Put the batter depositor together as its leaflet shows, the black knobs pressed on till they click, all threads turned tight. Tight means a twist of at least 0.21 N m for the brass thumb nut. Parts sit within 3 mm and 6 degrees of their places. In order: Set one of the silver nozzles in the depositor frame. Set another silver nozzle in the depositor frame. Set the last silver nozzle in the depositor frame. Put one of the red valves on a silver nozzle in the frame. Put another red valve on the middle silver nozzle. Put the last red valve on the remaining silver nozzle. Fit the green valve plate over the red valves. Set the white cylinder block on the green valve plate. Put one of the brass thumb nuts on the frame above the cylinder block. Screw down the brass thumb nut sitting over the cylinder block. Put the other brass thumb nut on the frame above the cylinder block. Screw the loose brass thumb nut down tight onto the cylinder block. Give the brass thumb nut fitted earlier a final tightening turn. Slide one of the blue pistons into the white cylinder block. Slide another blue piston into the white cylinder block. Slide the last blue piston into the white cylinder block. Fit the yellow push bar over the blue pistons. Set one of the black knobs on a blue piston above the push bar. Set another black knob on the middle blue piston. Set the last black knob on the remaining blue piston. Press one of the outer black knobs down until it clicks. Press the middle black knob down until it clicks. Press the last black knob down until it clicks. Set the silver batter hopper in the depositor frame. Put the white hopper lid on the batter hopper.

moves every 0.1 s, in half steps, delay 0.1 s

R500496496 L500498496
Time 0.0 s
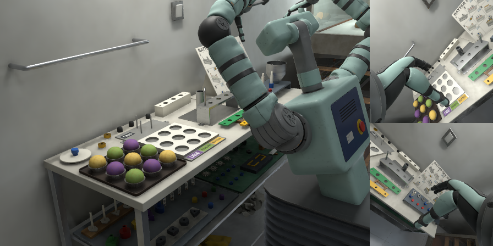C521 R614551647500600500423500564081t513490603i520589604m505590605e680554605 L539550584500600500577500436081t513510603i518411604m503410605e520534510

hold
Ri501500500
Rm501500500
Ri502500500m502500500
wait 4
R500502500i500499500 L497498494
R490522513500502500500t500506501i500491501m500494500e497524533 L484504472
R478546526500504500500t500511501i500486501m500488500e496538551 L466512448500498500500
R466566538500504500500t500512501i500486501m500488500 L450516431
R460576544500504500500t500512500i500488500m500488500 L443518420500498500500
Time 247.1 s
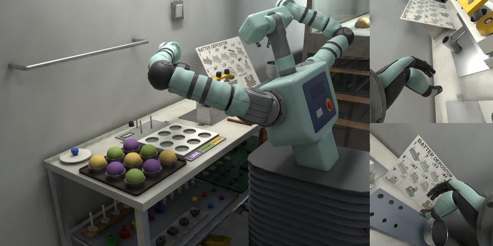C521 R593578702500600499426500568035t513515604i520563605m506563605e674566667 L482610633486599504482501402034t513484604i520437606m506438605e481569536

L409542475501520503500
L409542475501520503500
L408544477501520503500
L410544478501520503500
L414544478500520504500
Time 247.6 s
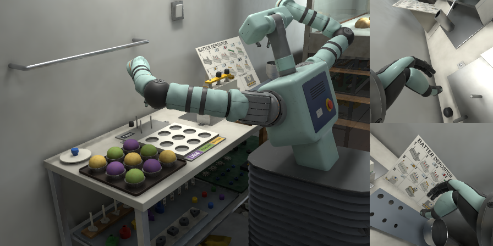C521 R593578702500600500426500568035t513515604i520563605m506563605e674566667 L456623627486599507463502407034t513484604i520437606m506438605e477583534

L420544477498518503500
L436544481499512502500
L458540487501508503500
L480522494
L495504497
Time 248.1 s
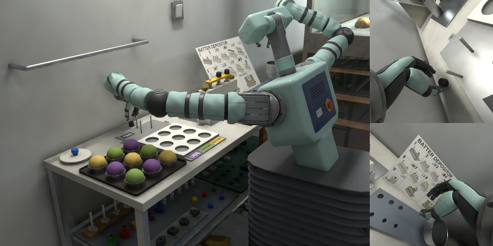C521 R593578702500600500426500568035t513515604i520563605m506563605e674566667 L438635623486599509451501413034t513484604i520437606m506438605e477594543

hold
hold
hold
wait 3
L503496499
hold
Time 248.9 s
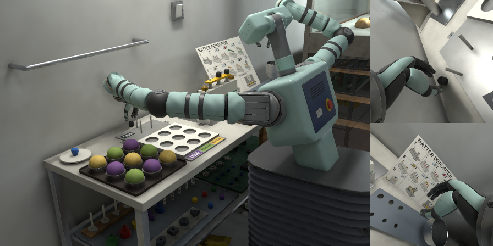C521 R593578702500600499426500568035t513515604i520563605m506563605e674566667 L438635623485598509452501413034t513484604i520437606m506438605e477595544

hold
hold
L502510497500502500500
L504524498e501510510
L504528498
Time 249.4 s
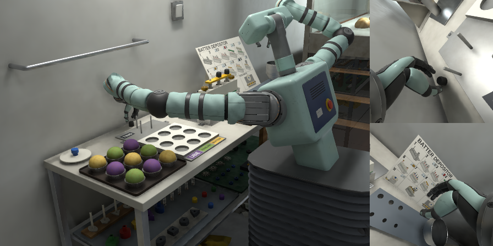C521 R593578702500600500426500568035t513515604i520563605m506563605e674566667 L438637623485599509451500413034t513484604i520437606m506438605e477595544

L502522497499500502500
L502510497
hold
hold
Lt500498501i500503500m500502501
Lt500495501i500506500m500504501
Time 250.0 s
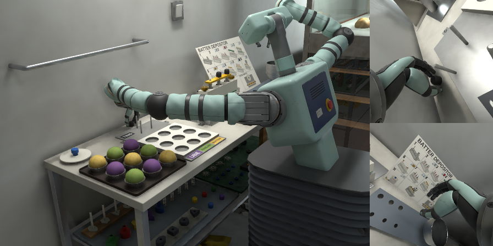C521 R593578702500600500426500568035t513515604i520563605m506563605e674566667 L438641623485598508451500413034t513484604i520437606m506438605e477597544

Lt500495500m500505500
Lt500494500i500506500m500506500
Lt500494500i500506500m500506500
Li500506500m500505500
Lt500496500i500506500m500506500
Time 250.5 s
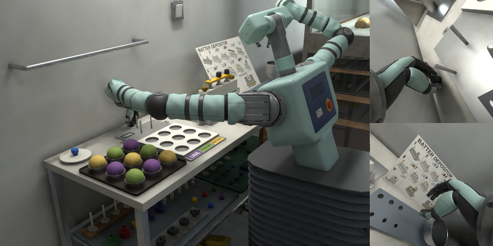C521 R593578702500600500426500568035t513515604i520563605m506563605e674566667 L438641623485598508451500413020t513477605i520445606m506445606e477597544

Lt500498499i500502499m500502499
Lt501490497i499505498m500504498
Lt502482494i499507497m499506496
L504494498t502477492i498510497m499509496
L504476498
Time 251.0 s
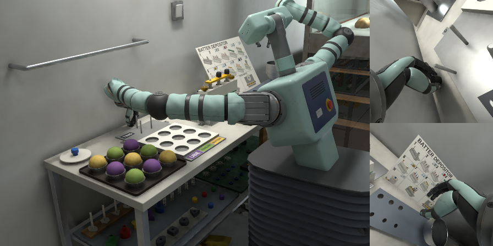C521 R593578702500600500426500568035t513515604i520563605m506563605e674566667 L438641623485598508451500413016t513476604i520447605m505447605e477597544

L507454497t502480493i498511497
L528440501500494500500i499512496
L552434505500486500500
L575434505500482500500
L590438508501480498500e502448463
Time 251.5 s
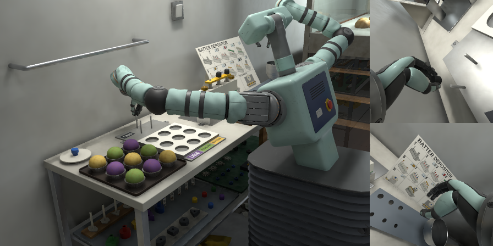C521 R593578702500600499426500568035t513515604i520563605m506563605e674566667 L446628624483598507457499410015t513475604i521447606m505448605e476590539

L594440508501478498500
L596440509501478498500
L596440509501480498500
L597442508498480499500
L596440509499480497500
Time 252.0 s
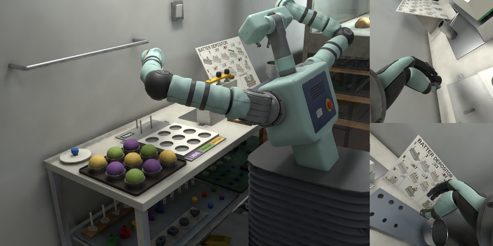C521 R593578702500600499426500568035t513515604i520563605m506563605e674566667 L472612627482598504476500403015t512475604i521447605m505448605e478575530

L596440509501478498500
L594440508500478500500
L594440508498480499500e531438529
L594440508499480497500e537436531
L596440509501478498500
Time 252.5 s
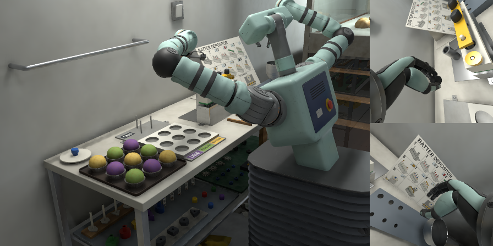C521 R593578702500600500426500568035t513515604i520563605m506563605e674566667 L498596630482598500496499400015t512475604i521447605m505448605e485559535

L596440509501478498500
L590446508501480498500
L575480505500482500500
L553516503500486500500
L528536501501492498500
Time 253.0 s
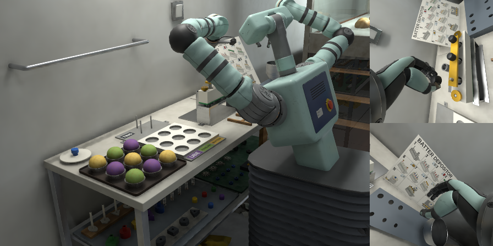C521 R593578702500600499426500568035t513515604i520563605m506563605e674566667 L522586632482598496516499401015t512475604i521447605m505448605e498542544

L508540498
L500524496
hold
hold
hold
